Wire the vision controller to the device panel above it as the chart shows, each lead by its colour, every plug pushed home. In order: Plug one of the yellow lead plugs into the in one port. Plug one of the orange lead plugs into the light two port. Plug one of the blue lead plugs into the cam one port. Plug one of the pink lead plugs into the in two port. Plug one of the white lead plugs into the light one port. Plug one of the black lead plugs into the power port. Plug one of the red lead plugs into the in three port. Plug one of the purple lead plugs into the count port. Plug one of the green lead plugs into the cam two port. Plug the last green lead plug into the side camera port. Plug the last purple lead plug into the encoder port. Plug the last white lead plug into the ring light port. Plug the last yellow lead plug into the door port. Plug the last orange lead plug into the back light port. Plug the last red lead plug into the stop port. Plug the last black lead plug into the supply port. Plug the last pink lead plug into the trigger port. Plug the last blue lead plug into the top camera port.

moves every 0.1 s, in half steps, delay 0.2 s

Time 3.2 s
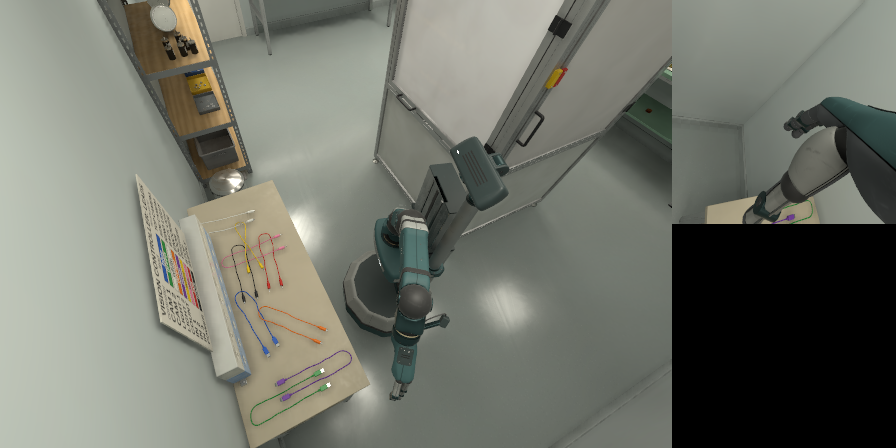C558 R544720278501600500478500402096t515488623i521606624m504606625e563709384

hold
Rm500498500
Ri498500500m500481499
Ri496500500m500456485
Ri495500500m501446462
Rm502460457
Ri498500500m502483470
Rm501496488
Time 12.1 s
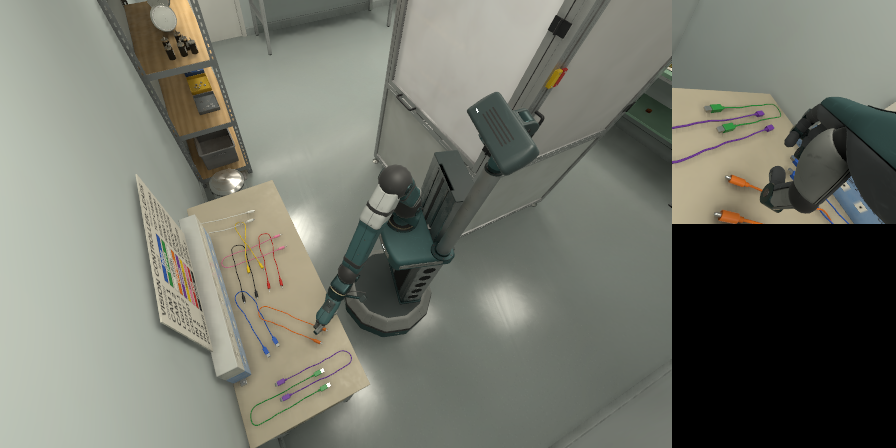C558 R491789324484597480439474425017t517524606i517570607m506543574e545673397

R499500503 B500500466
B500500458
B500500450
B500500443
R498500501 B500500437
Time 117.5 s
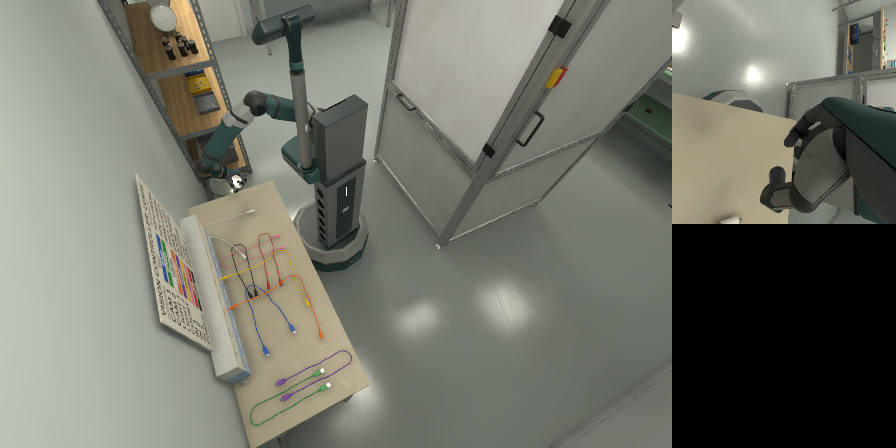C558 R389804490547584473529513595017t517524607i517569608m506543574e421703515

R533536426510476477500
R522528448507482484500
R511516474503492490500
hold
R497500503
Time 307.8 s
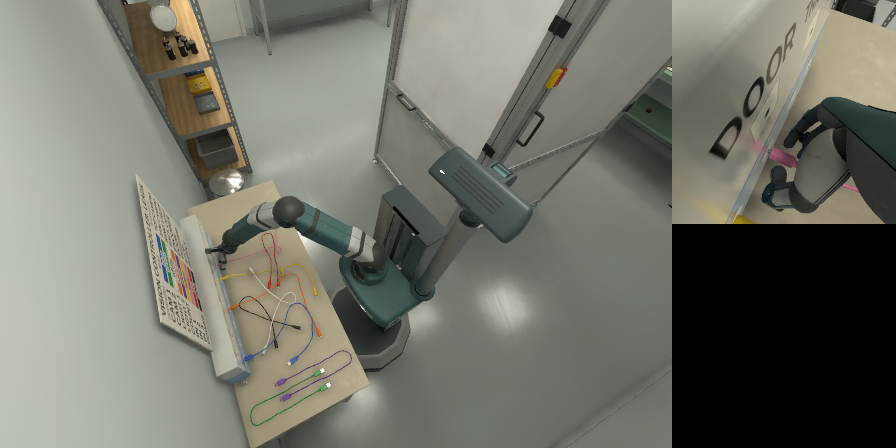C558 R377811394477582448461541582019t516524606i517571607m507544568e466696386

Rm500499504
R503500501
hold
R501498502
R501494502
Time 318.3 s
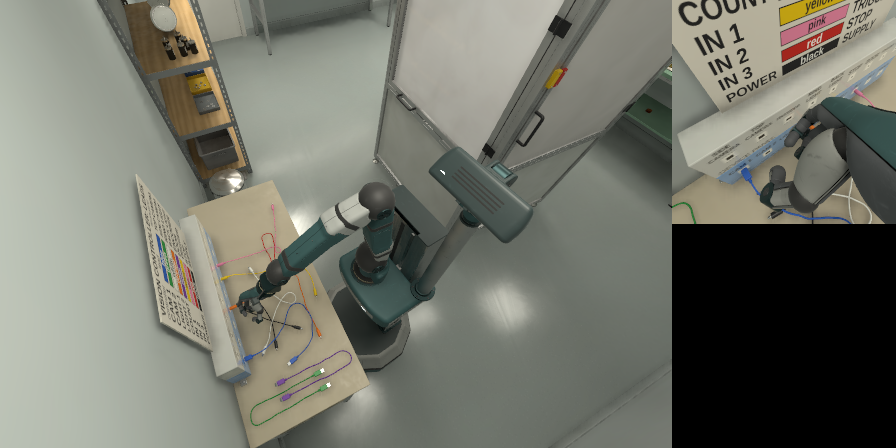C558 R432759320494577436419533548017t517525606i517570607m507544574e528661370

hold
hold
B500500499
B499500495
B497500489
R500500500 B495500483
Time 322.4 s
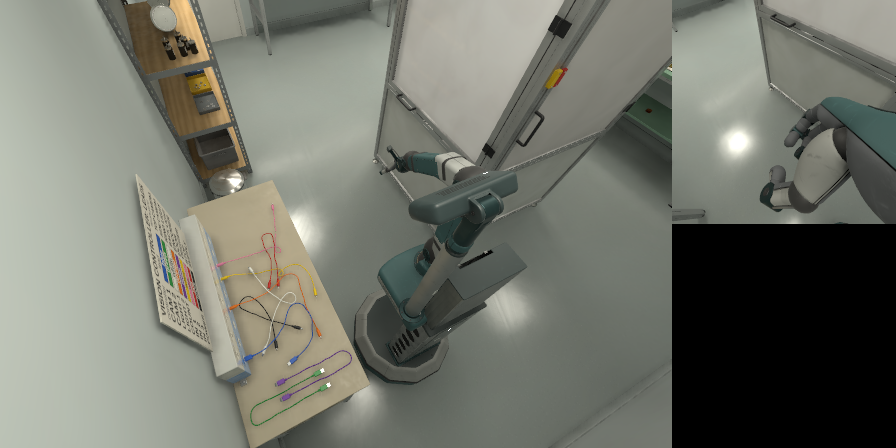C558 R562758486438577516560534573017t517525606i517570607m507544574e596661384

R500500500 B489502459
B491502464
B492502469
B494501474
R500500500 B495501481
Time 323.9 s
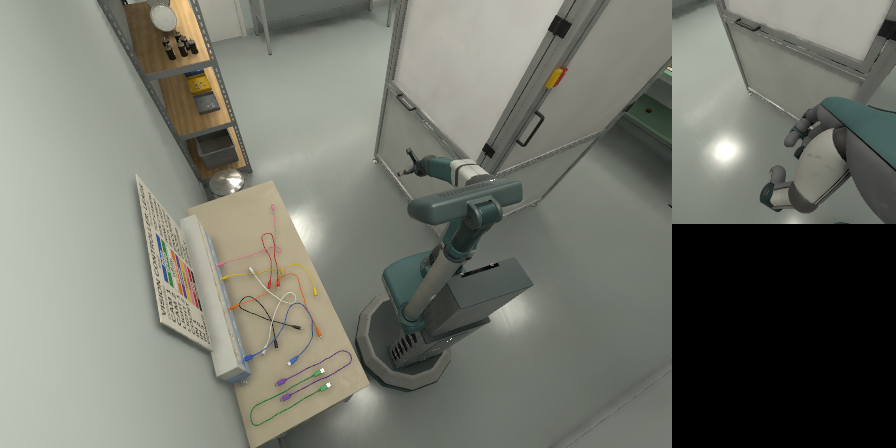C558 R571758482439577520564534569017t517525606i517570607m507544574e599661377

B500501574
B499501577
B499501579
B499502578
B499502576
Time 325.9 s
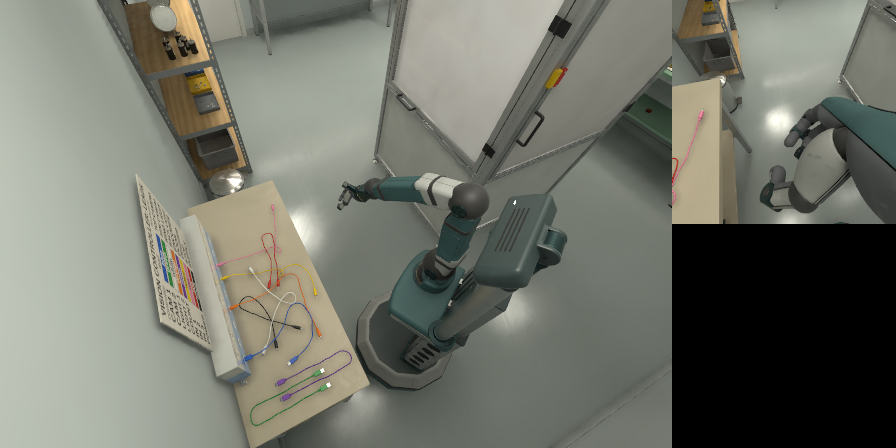C558 R505759439439577481512533593017t517525606i517570607m507544574e589661370

R429518472518456491500
R410524463525444488500
R399528456532434487500
R393532454535430486500
R395538452540428486500
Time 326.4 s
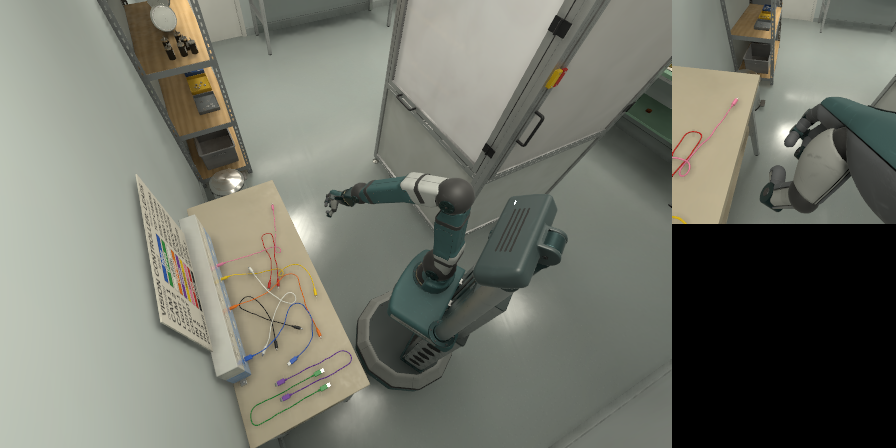C558 R487764432457587474474515595017t517525606i517570607m507544574e577663377

R398540450544428487500
R402542449547428488500
R405544450548428490500
R405544450550430491500
R405544450551432493500
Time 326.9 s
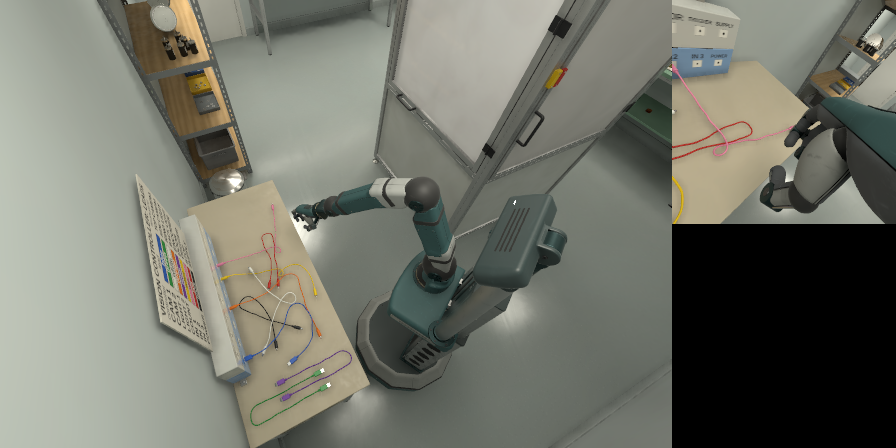C558 R462775421482598492420490559017t517525606i517570607m507544574e557670382

R408546448552434494500
R408548448554436496500
R408550448554438496500
R409554450551442497500
R411558449548448500500
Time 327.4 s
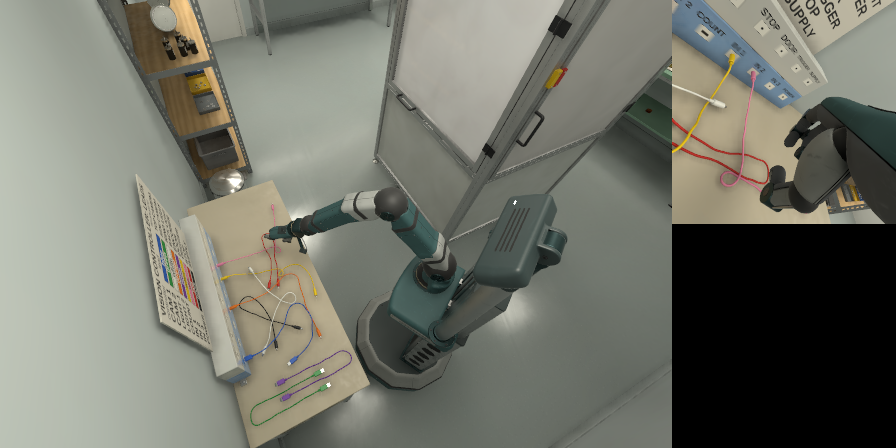C558 R438788410482594530402483495017t517525606i517570607m507544574e538683381

R412562451546452501500
R415564454541458501500
R421560458535464501500
R437548465529470503500
R455534473522478502500
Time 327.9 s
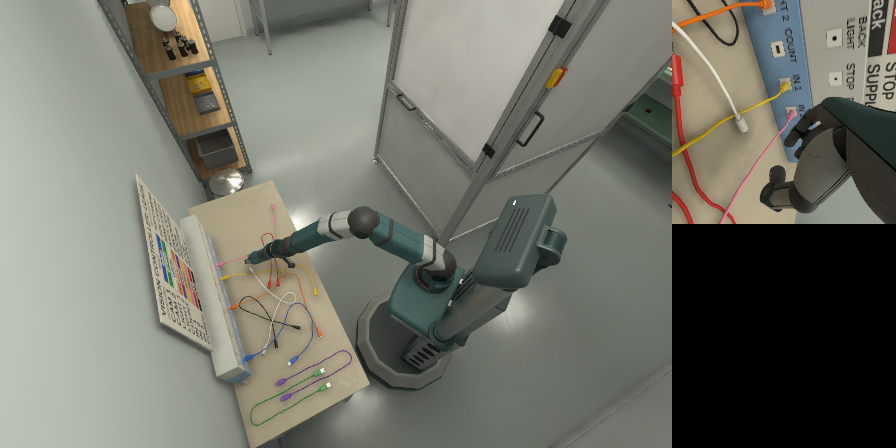C558 R414803399465577554413496450017t517525606i517570607m507544574e521703377

R476518484512488502500
hold
hold
hold
hold
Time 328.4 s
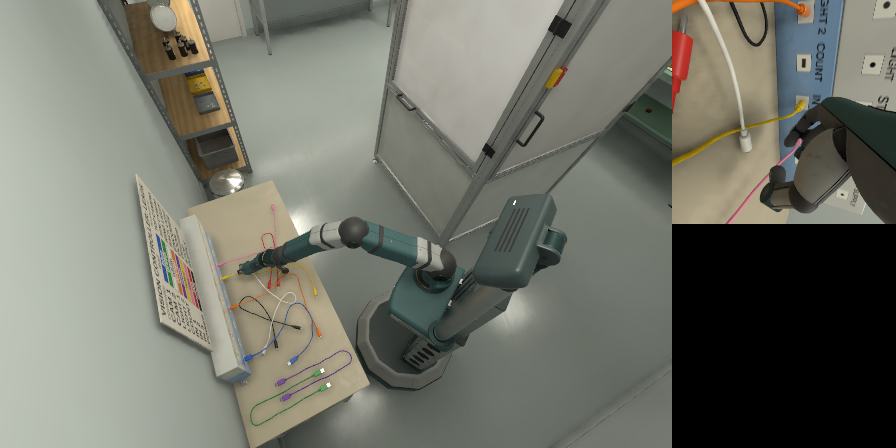C558 R408808396459571558419500442017t517525606i517570607m507544574e517709376

R500502500
R499508498496502500500t500501500i500498500
R497522497488508498500t501507498i501493497m500500498
R496534495481512497500t500503500i500498500m499500500
R495540493480514497500t500509498i501493498m500499498
R496538495486510497500t500499501i500499501m500500501
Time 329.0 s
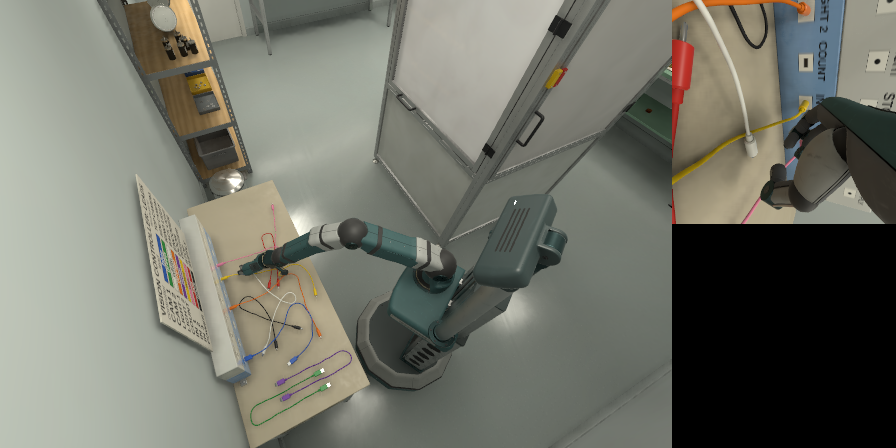C558 R407812395463576554416497446011t518529605i518565606m506544573e515713376

R499532496493504499500t501505499i501493498m500500498
R499526498497502499500t500496502i499503502m500500501
R502520499
R500512500i499505502m500500502
Rt500499500
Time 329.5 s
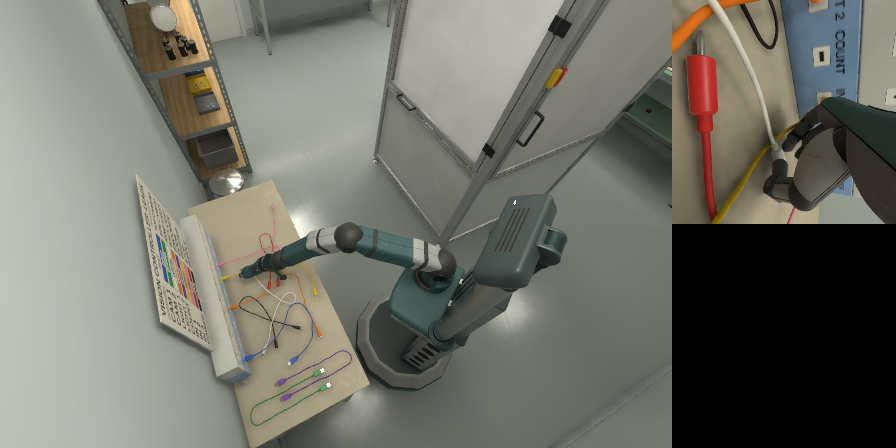C558 R407821394467580550413495451009t518530606i518564607m506543573e513719376

Ri500501500
Ri500501500
hold
hold
hold
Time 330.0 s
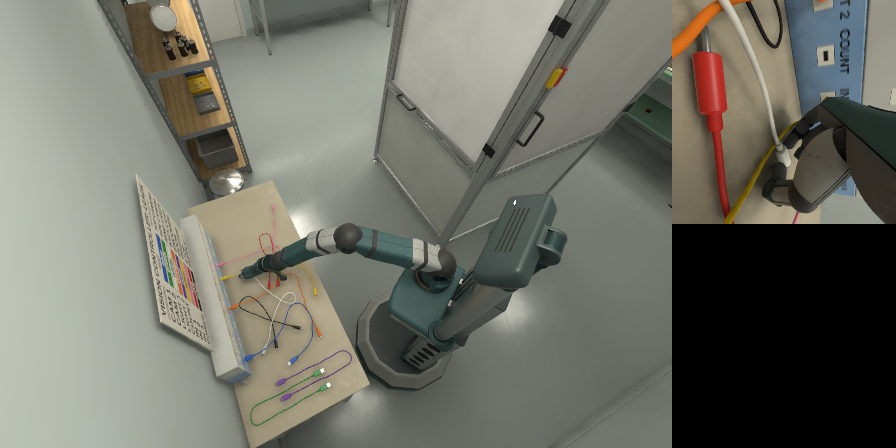C558 R407821394467580550413495451011t517529606i517567608m506544574e513719376

R502502499
Ri500499500
Rt500499501
hold
Ri500499500
Rt501504501i501495500
Rt501504500
Rt501504500i501495500
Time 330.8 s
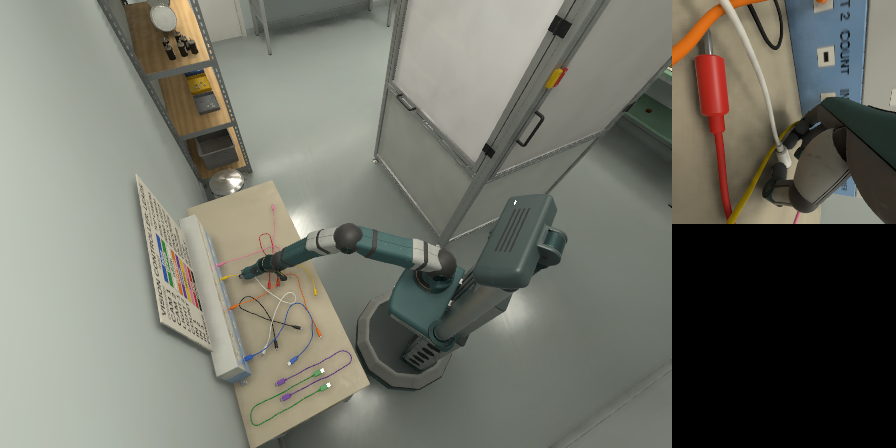C558 R407821393467580550413495451011t517529606i517566608m506544574e513719376

Ri500495500
Ri500495500
Rt500502500i500495500
Rt500499500i500498499
R501502502t501503499i501496498m500500498
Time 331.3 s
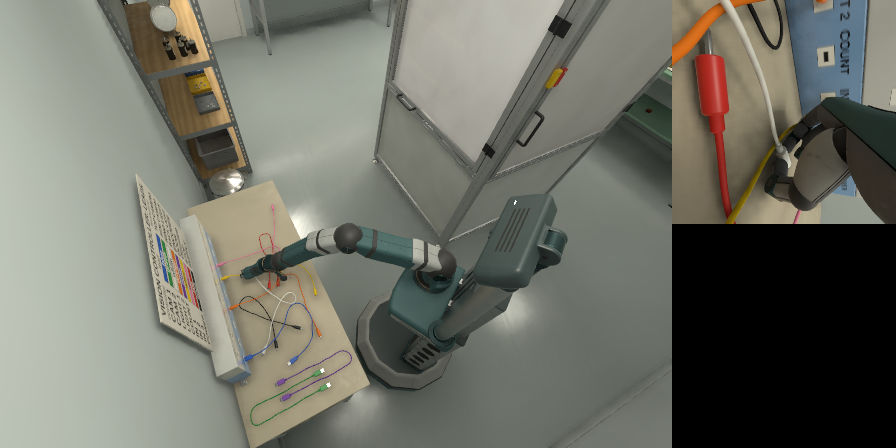C558 R407821393467580550413495451003t517533606i518559609m506544574e513719376

Rt501505498i501494497m500500497
Rt501505498i501494497m500500497
Rm500500497
Ri501494497m500500497
Rm500500497
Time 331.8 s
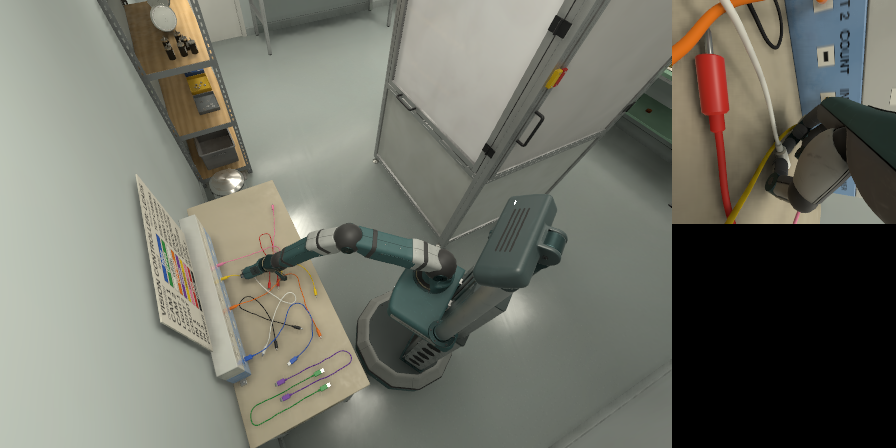C558 R407821394467580550413495451002t518534606i518558608m507544571e513719376

hold
R500500500t500506497i501493496m500500497
R500494500t501509496i502490495m500500497
R500484500t501508496m500500497
R500472500501500502500t500505498i501493497m500500497
R502462499503498503500i501494497m500501498
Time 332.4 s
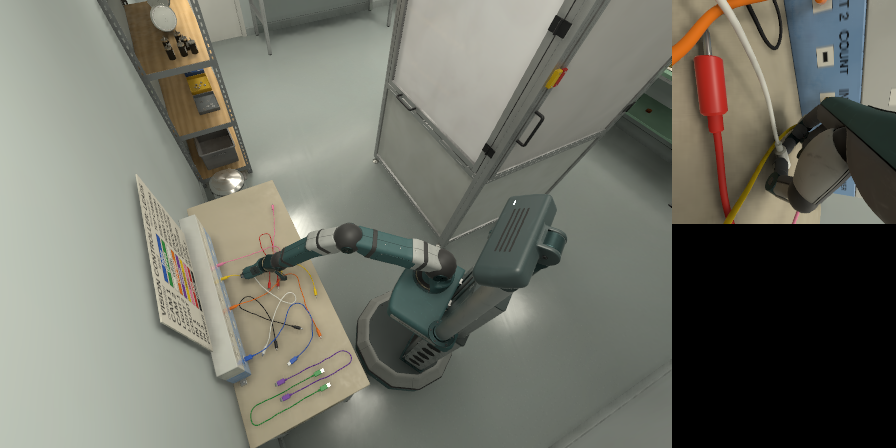C558 R407820393467580550413495451002t518534606i518557609m507544565e513718376

R505454496506496504500m500501498
R506442493509494507500
R510432492513490510500
R513428488515488511500
R514424486519488514500
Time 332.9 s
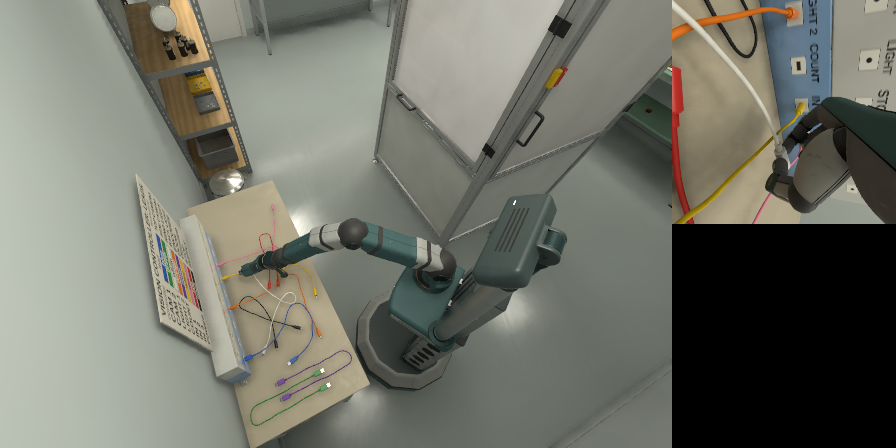C558 R409806392460574553416493446002t518534606i518557609m507545563e518707375

R515420483522486517500
R517418483524486518500
R519418482524486518500t500506497i501493496
R517418484524488518500t501507497i502492496
R517416483524488518500t501508497i502491495
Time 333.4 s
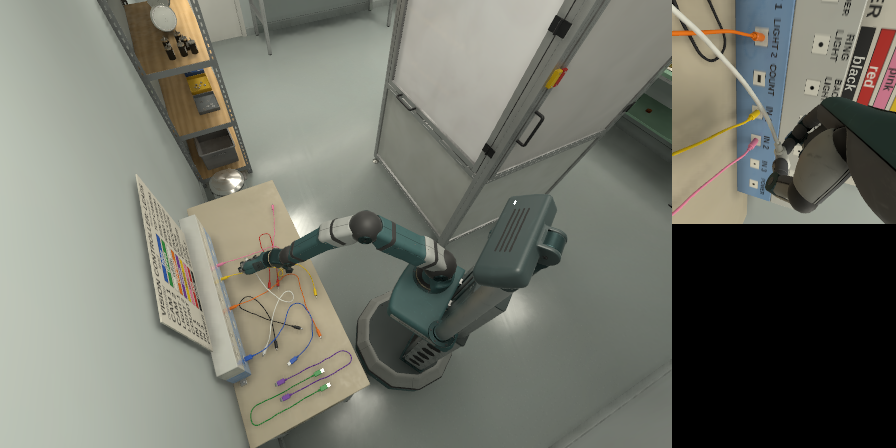C558 R412784388442555560425493434002t518534606i518557609m507545562e527693371

R517414483524490516500t501509496i502490494
R517414483522490517500t500508496i501491495
R517412483522492517500t500507497i501492496
R517412483522492517500t500505498i501494497
R517410483522492517500
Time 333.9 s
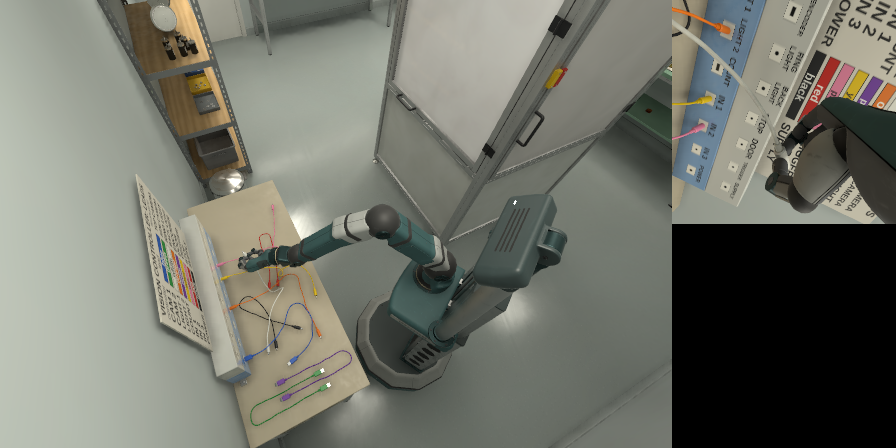C558 R416759383429531563433497426002t518534606i518557609m507545562e538681369

R517410483522494517500
R517410483521494515500
R517410483519494516500
R515408483519496516500
R514410481517496515500
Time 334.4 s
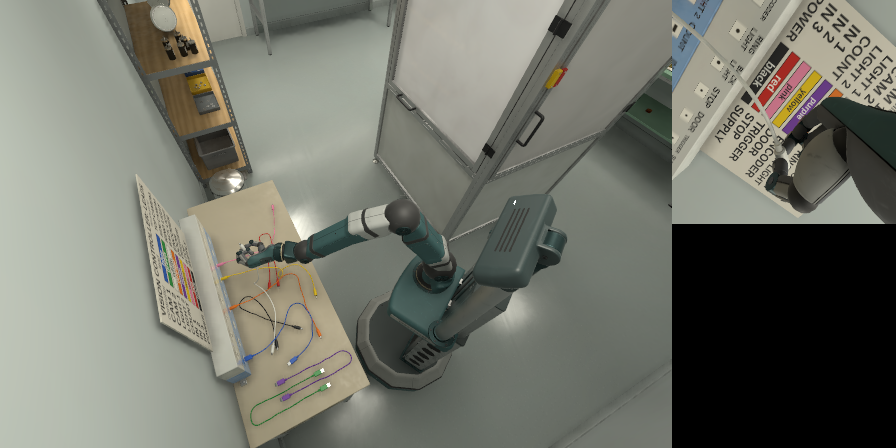C558 R421734378422507562438502422002t518534606i518557609m507545562e550673366

R516408481516496513500
R517408483516496513500
R517406483514498514500
R514408481513498512500
R514408481513498510500
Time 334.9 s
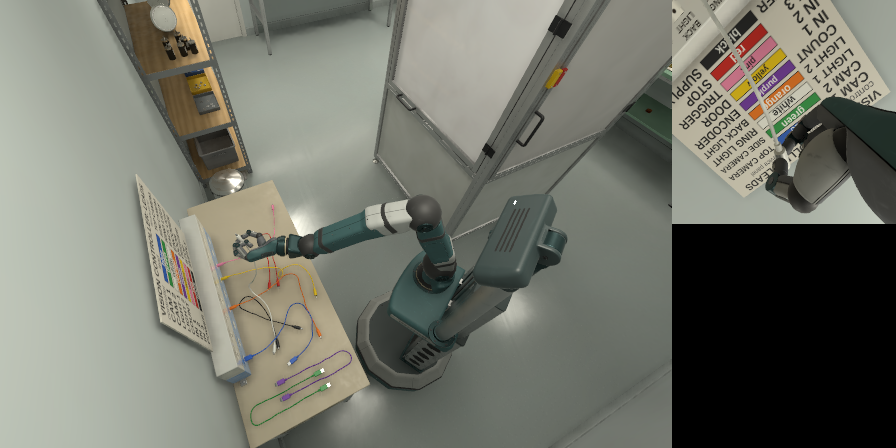C558 R425709373420488559440506420002t518534606i518557609m507545562e562667365

R516408481511498511500
R516408481508498510500i501493496
R516406481507498508500i501494496
R516406481507498506500
R516408481507498506500
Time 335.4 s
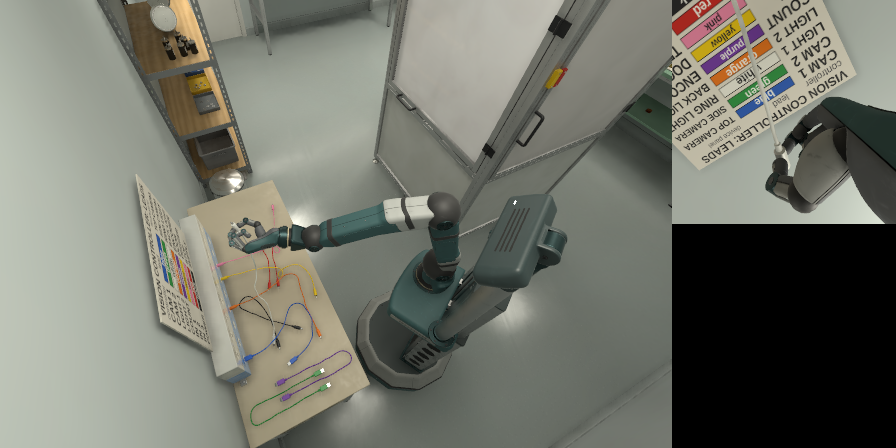C558 R429683367420476555441508419002t518534606i518557609m507545562e572663364

R514410481507498506500
R514416481504498505500t501506497i502493496
R513426484504498505500t500505498i501494497
R512438487504498505500
R509450490
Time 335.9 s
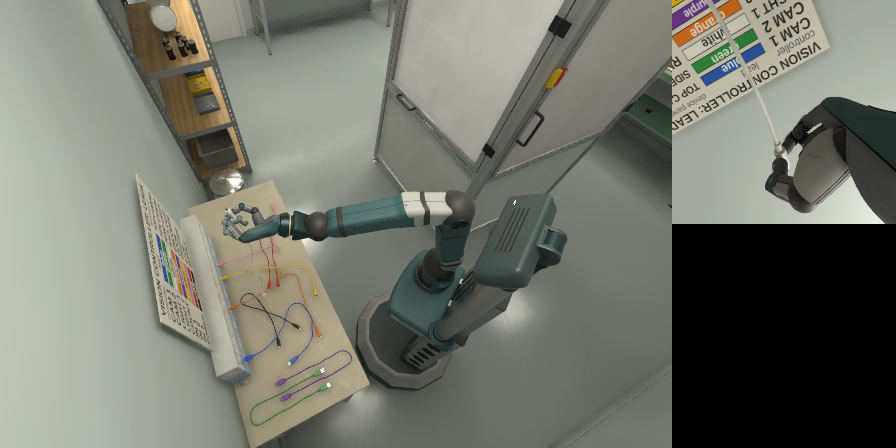C558 R433660363421469552443510419002t518534606i519557609m507545562e580662364

R505464491501498502500
R502478495
hold
hold
hold
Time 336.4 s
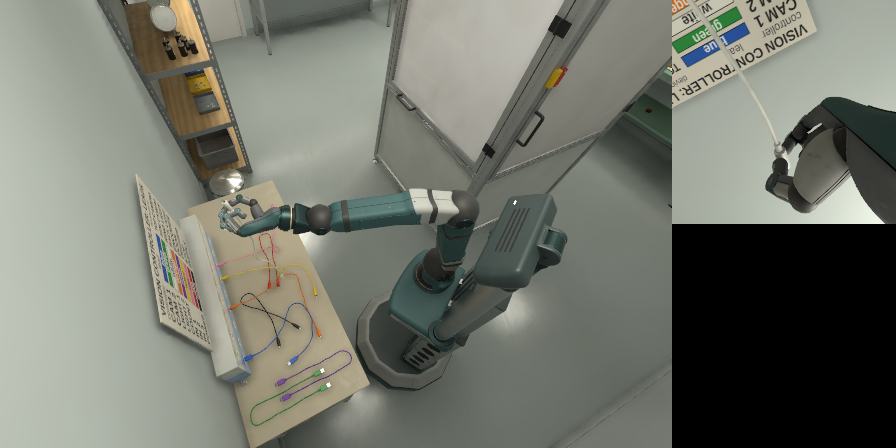C558 R434652361421467551443510418002t518534606i518557609m507545562e581662364

hold
hold
hold
hold
hold
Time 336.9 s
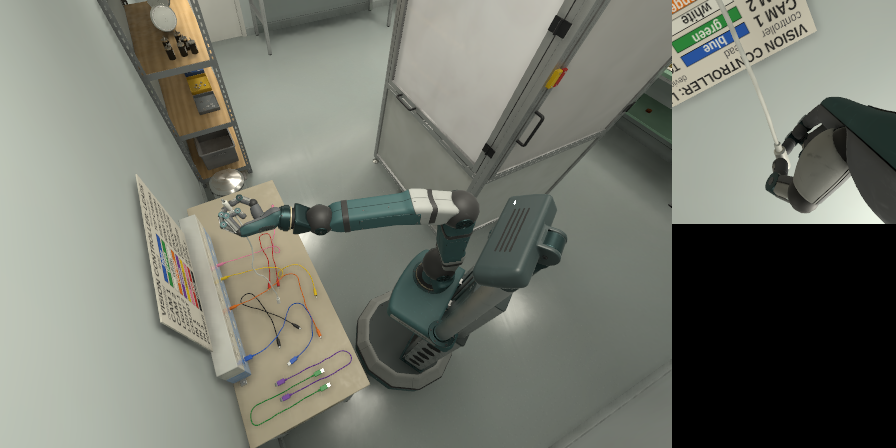C558 R434652361421467551443510418002t518534606i518557609m507545562e581662364

hold
hold
hold
hold
hold
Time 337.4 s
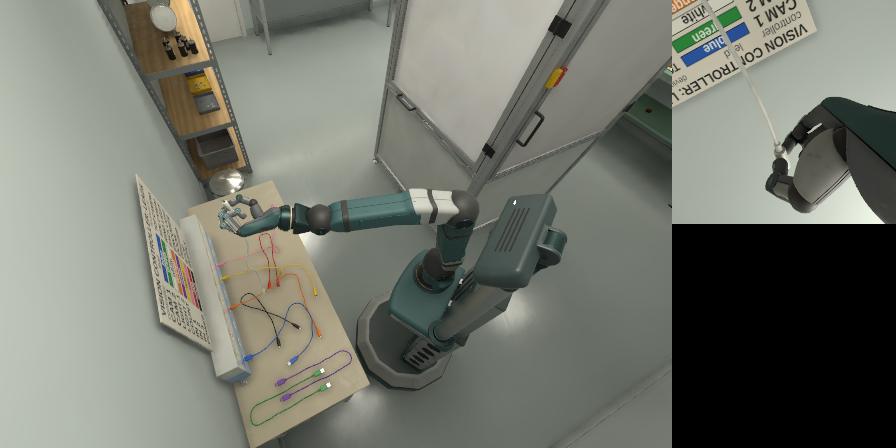C558 R434652361421467551443510418002t518534606i518557609m507545562e581662364

hold
hold
hold
hold
hold
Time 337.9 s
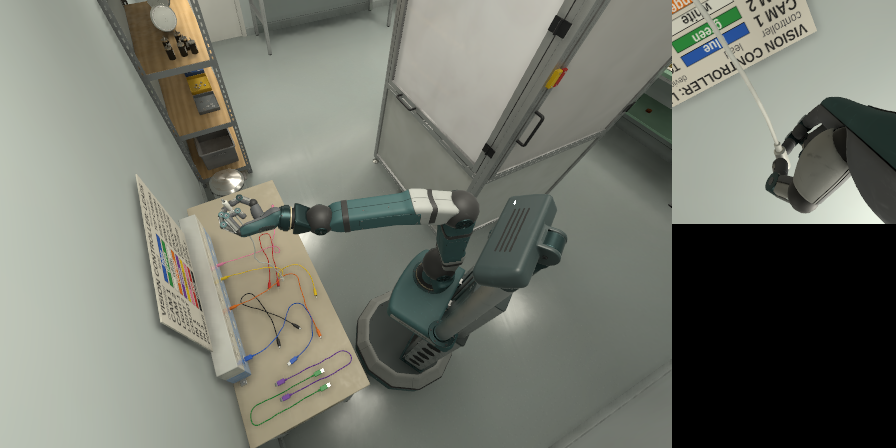C558 R434652361421467551443510418002t518534606i518557609m507545562e581662364

hold
hold
hold
hold
hold
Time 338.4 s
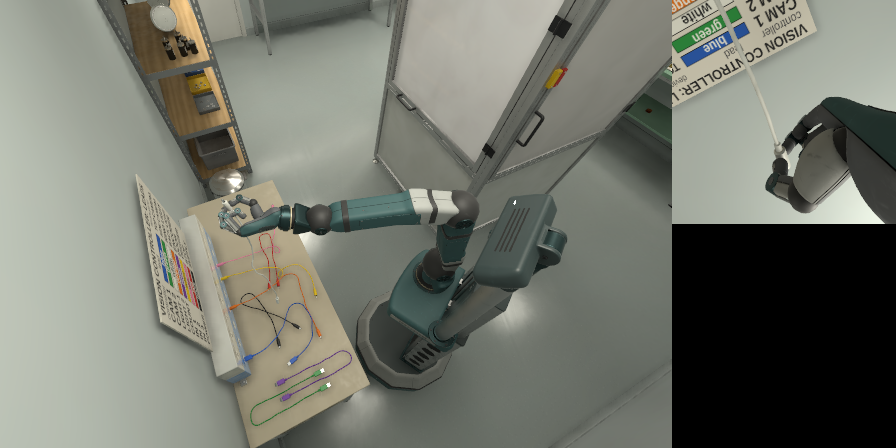C558 R434652361421467551443510418002t518534606i518557609m507545562e581662364

hold
hold
hold
hold
hold
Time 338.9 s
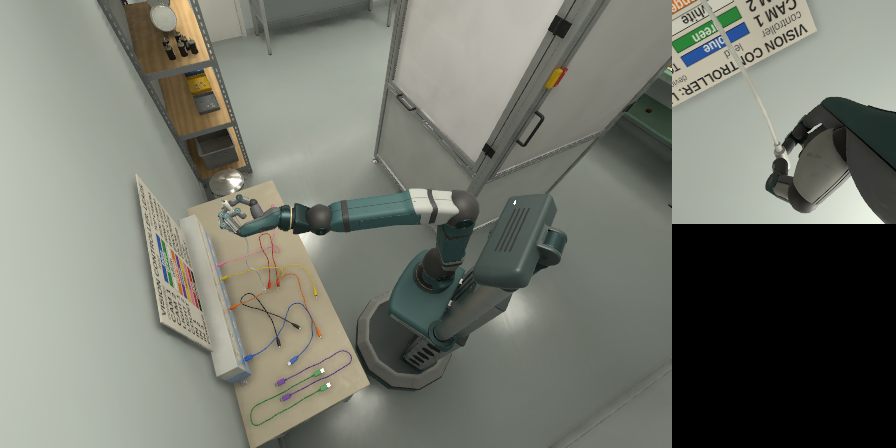C558 R434652361421467551443510418002t518534606i518557609m507545562e581662364

hold
hold
hold
hold
hold
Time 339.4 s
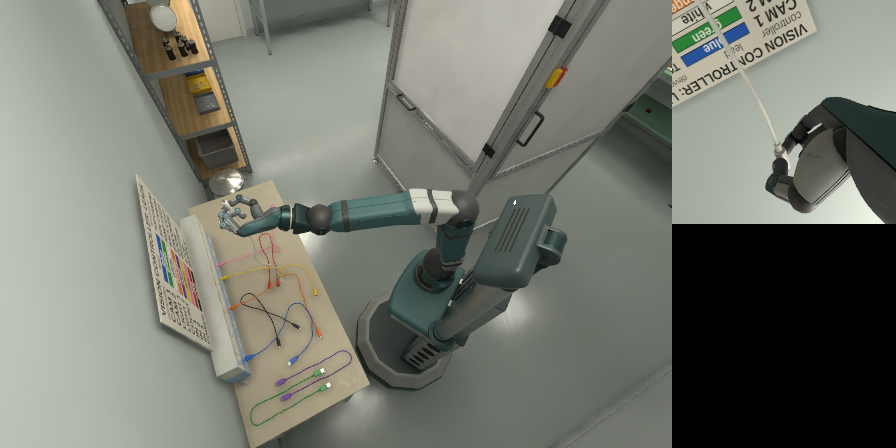C558 R434652361421467551443510418002t518534606i518557609m507545562e581662364

hold
hold
hold
hold
hold
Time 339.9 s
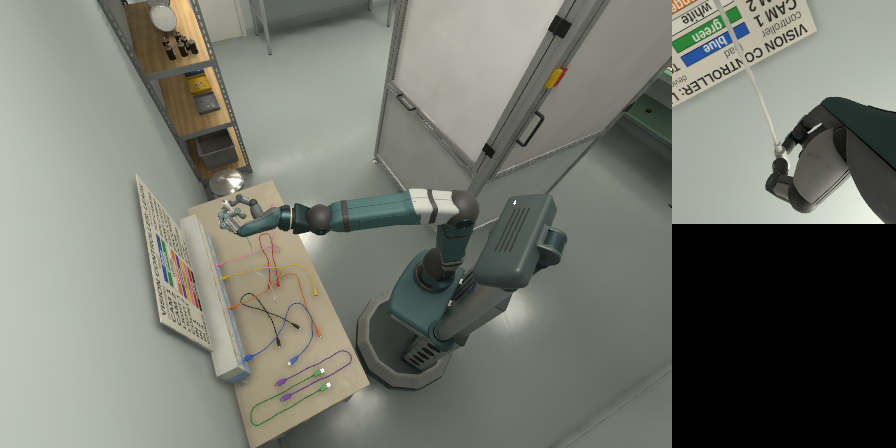C558 R434652361421467551443510418002t518534606i518557609m507545562e581662364

hold
hold
hold
hold
hold
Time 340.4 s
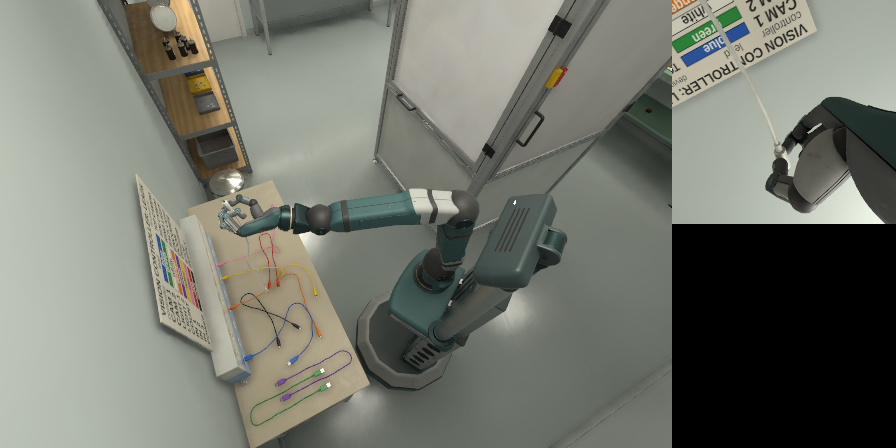C558 R434652361421467551443510418002t518534606i518557609m507545562e581662364

hold
hold
hold
hold
hold
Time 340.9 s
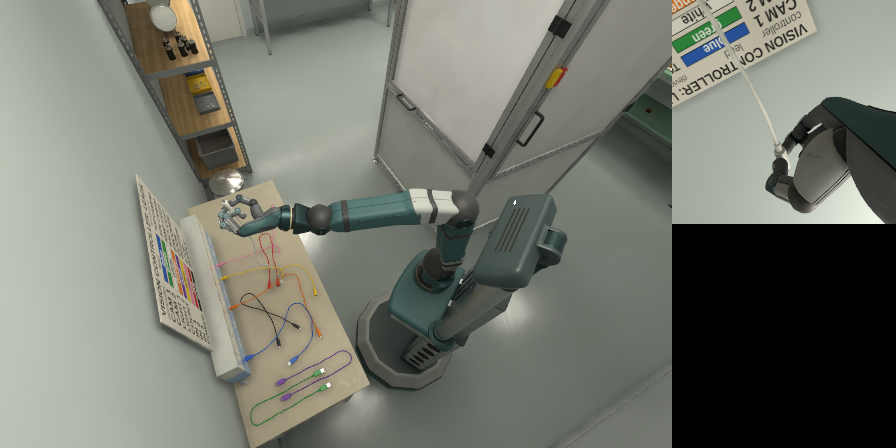C558 R434652361421467551443510418002t518534606i518557609m507545562e581662364

hold
hold
hold
hold
hold
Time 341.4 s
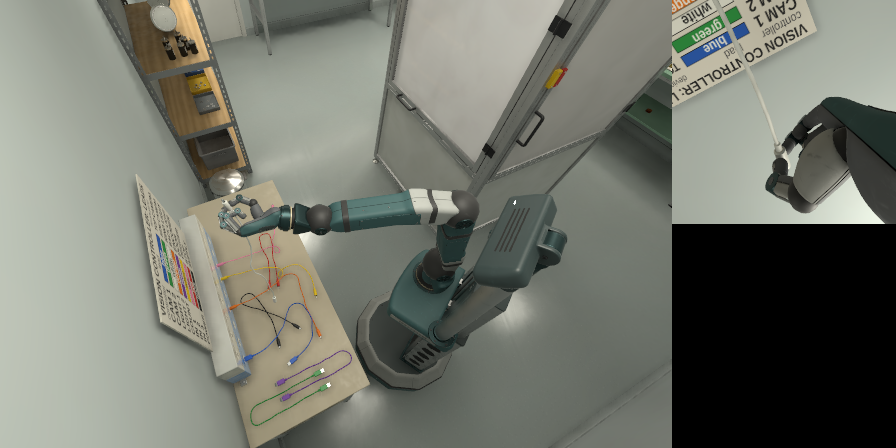C558 R434652361421467551443510418002t518534606i518557609m507545562e581662364

R503500512502502499500
R503502525502504499500
R503504535500506500500
R503504544500508500500
R505504556500510500500
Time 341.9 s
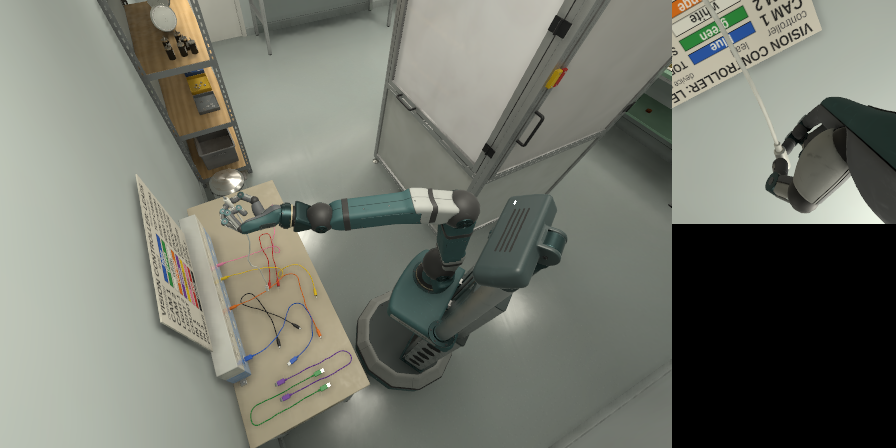C558 R435652365422467553441510420002t518534606i518557609m507545562e582661365

R506504564500512500500
R507506571500514500500
R508506574500514500500
R510506574499514498500
R513506575499514498500
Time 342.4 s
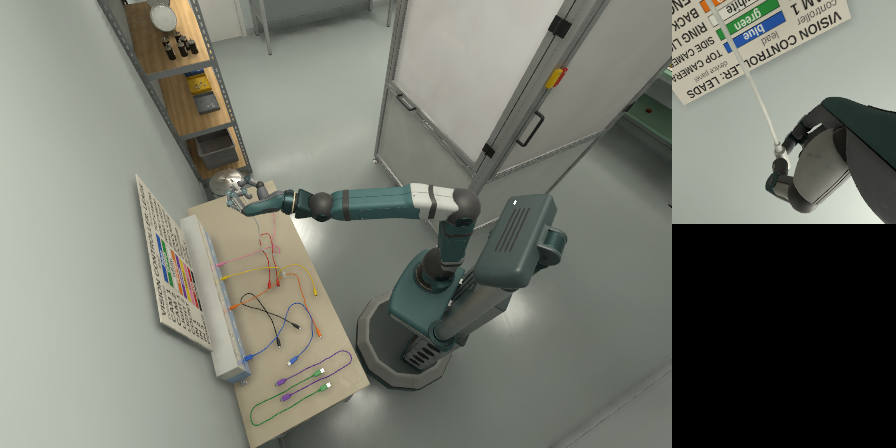C558 R436654382428467561433511427002t518534606i518557609m507545562e582661366

R515506576500514500500
R516506573500514500500
R517510571500514500500t501505498
R518512566498512501500
R515518559498512501500
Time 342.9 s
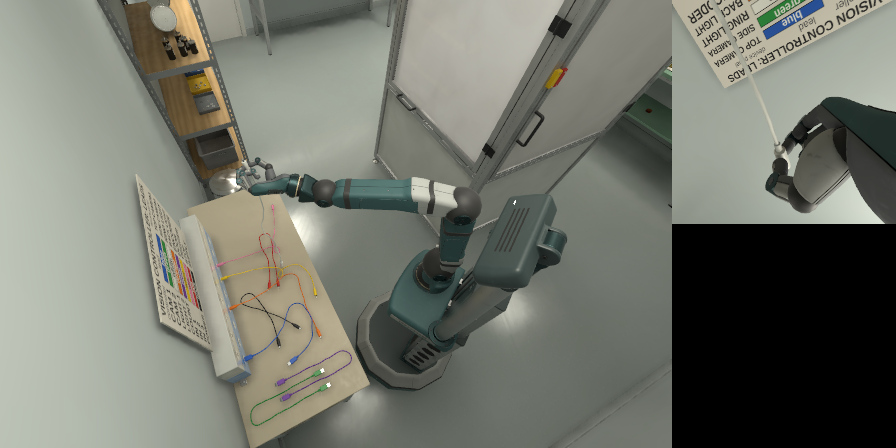C558 R440656401436467569424511436002t518534606i518557609m507545562e583661367

R513526549500510500500
R510534537500508500500
R507538527
R504540516
R501540508500502500500
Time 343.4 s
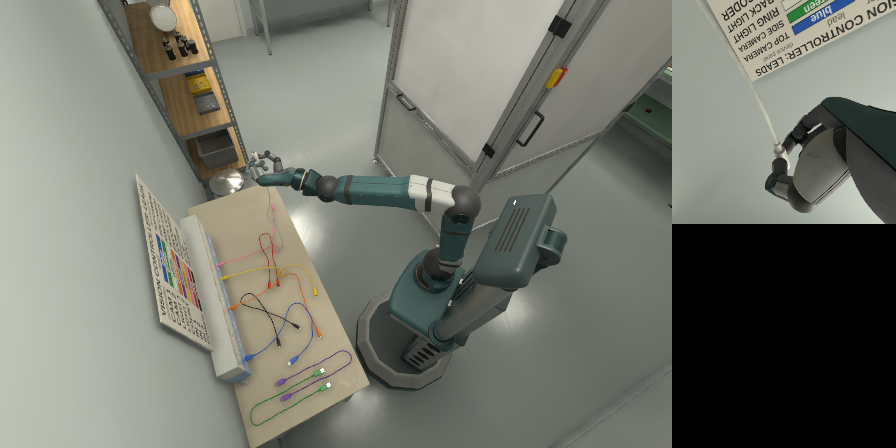C558 R444663412441467574420510441002t518534606i518557609m507545562e583661368

R501532504
R501524502
R501516502
R501510502
R500506500
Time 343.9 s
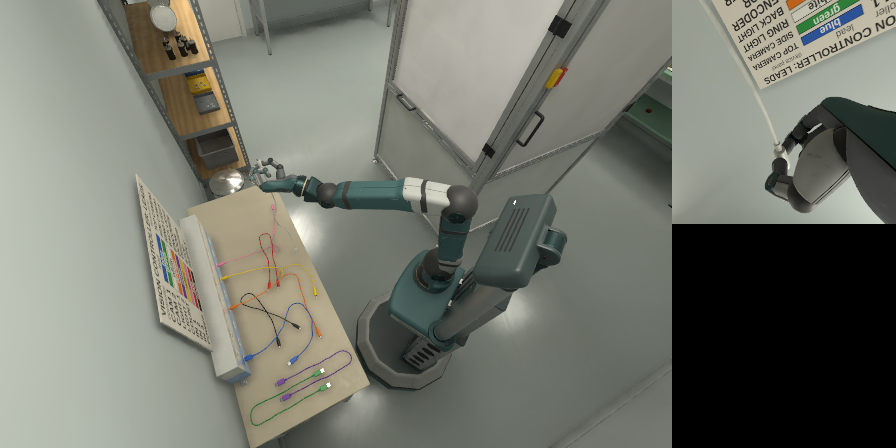C558 R444671413442467574419510442002t518534606i518557609m507545562e581662369

hold
hold
R500502500
hold
R500502500
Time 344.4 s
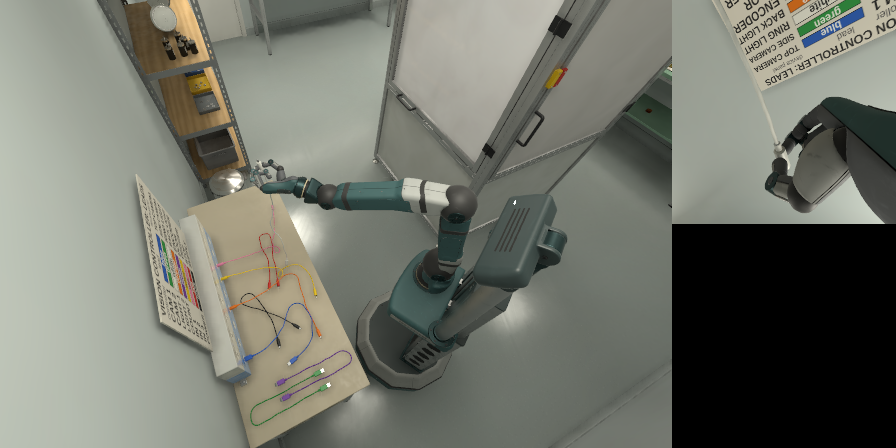C558 R444672413442467574419510442002t518534606i518557609m507545562e581662369

hold
R500502500
hold
R500502500
hold
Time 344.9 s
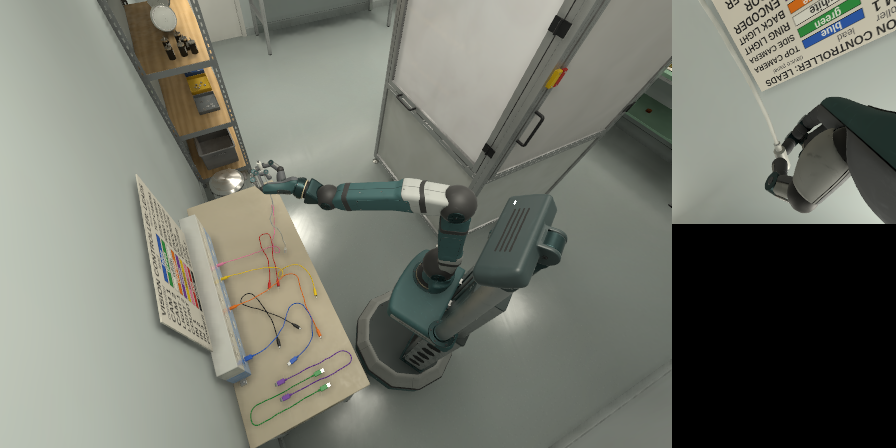C558 R444673413442467574419510442002t518534606i518557609m507545562e581662369

R500502500
R501502502
R502504499
R502506495499500498500
R504510490501498497500
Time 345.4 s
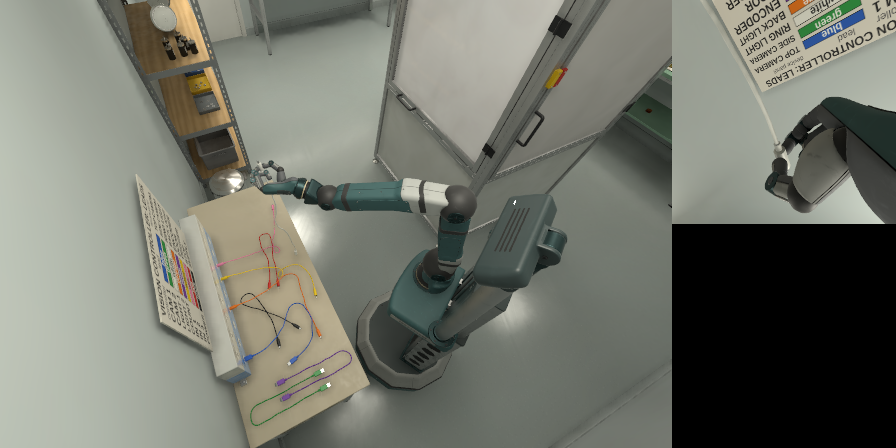C558 R444673413442467574419510442002t518534606i518557609m507545562e581662369

R509520479500496496500
R513528469500494494500
R519536456501492491500
R523544445503492490500
R527552438502490488500t500505497
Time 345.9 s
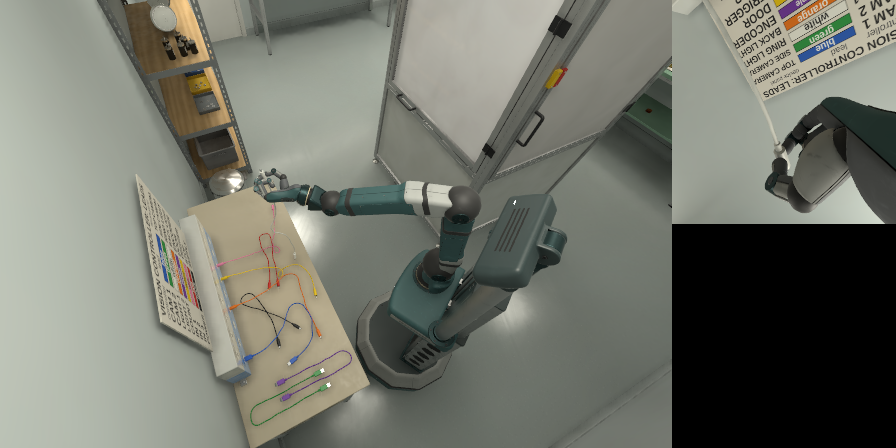C558 R447680406438470572422515439002t518534606i518557609m507545562e584661367

R528560431501488487500t500507497i502492496
R529562426503486486500t500508496i502491495
R529562426503486486500t500509496
R528558431502486484500i501490494
R527556433503486481500t501511495i502489493
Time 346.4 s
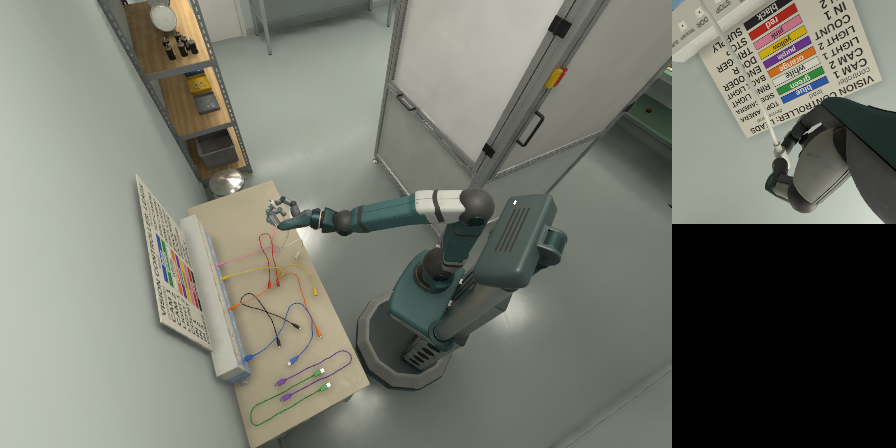C558 R454696388427476564432525431002t518534606i519557609m507545562e592661366

R526552436503486480500
R524548437503486475500
R522544442504486473500t501510495
R522542446505488470500
R519538450504488468500
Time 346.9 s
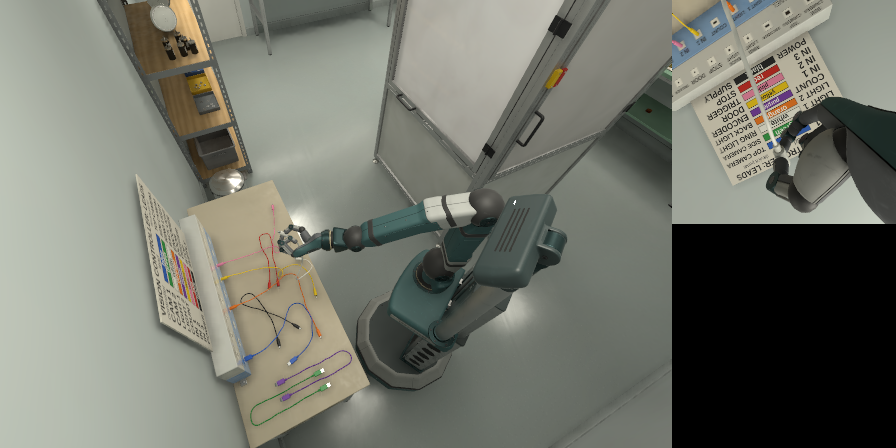C558 R461710371416490553447540425001t517535606i522557609m507545562e598661365

R519536450504488468500
R519536451506488467500
R519536451506488467500
R518534452506488467500
R518536452508486467500
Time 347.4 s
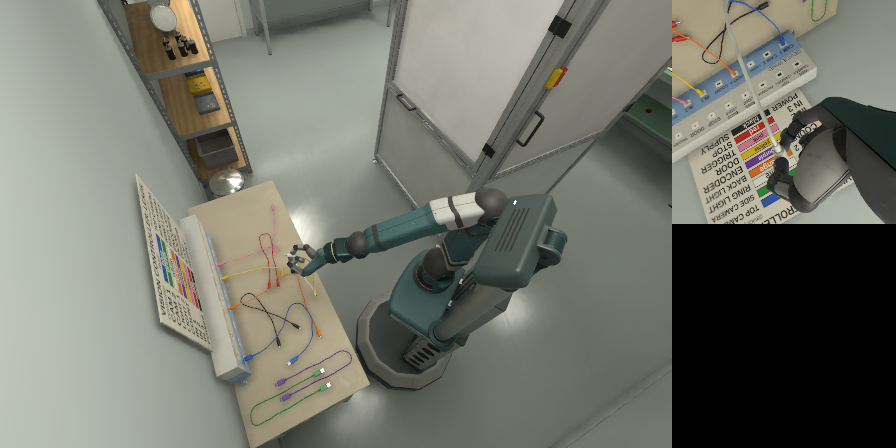C558 R466721358411513544470556423001t517535606i522557609m507545562e600661366

R517536450508486467500
R517536450509486468500t503509496
R514538454510486470500
R510540455509486473500
R499546460506488478500
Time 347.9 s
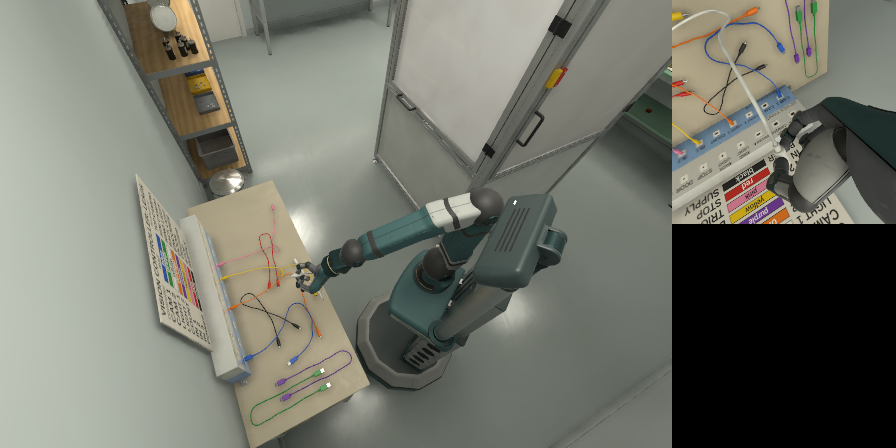C558 R470732346413535535498567426001t518535606i522557609m507545562e595661366

R489552468506490487500t502506497i498491495
R477560475504492494500t502504498i498494496
R465566484503494501500
R453572491502494510500
R445576496502496516500t500507497i500493496
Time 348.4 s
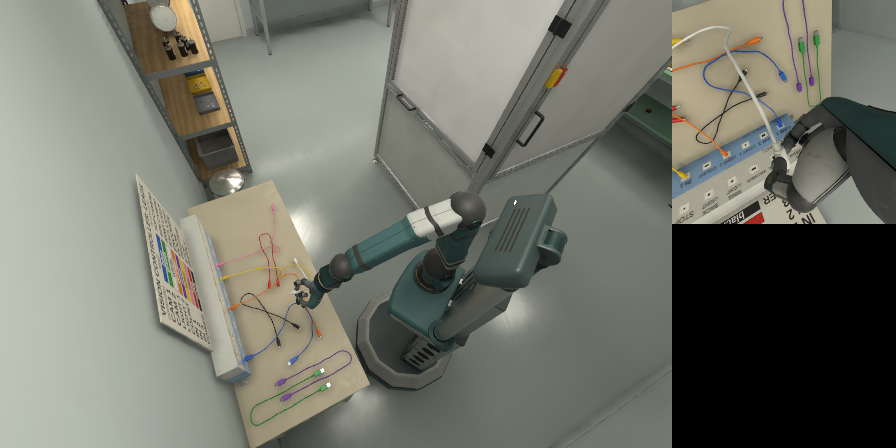C558 R466747338415542530511571431002t520534606i519557609m507545562e581662362

R440580500500498517500t500508496i501492496
R441574502501498514500t500509496
R464546501502498510500t500510495i502491495
Rt501511495i502490494
R503498501t500509496i501491495
